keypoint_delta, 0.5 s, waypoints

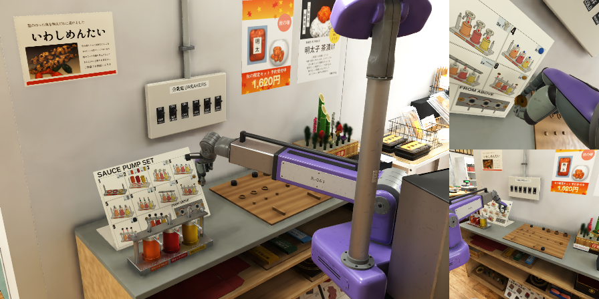R -98 758 1625, 0 100 1, -28 -1 96, 6, tips 16 27 122, 15 64 122, 7 33 70, -8 29 64, -17 31 57. Base. Camera 925, 0 36 93, 100 0 0

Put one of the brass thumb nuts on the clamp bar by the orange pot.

R392445350505499509493499489t501521492i503482495m500500500r500500499l501500500 B500500500
